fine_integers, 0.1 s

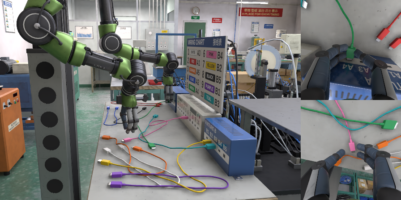R 175 -115 56, -1 0 -100, 38 -92 0, 28, tips 0 -23 145, 12 22 147, -12 22 147. L 423 353 60, 1 -8 -100, -7 99 -8, 15, tips 0 16 144, 12 -15 146, -12 -17 146. Base. Camera 145 -1083 383, 12 97 -22, 99 -12 0
17507,-11539,5639,-30785,-6114,162,2766,0,-2276,14531,1151,2202,14682,-1152,2198,14682,42306,35313,5965,-1053,31341,-1181,1453,0,1582,14420,1151,-1489,14640,-1152,-1673,14623,0,0,0

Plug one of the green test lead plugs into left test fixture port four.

17498,-11540,5640,-30786,-6115,148,2773,0,-2282,14527,1152,2210,14677,-1152,2207,14676,43239,35323,6013,-1042,31337,-1181,27,0,-946,13194,1151,1010,13340,-1152,795,13523,7,2,0
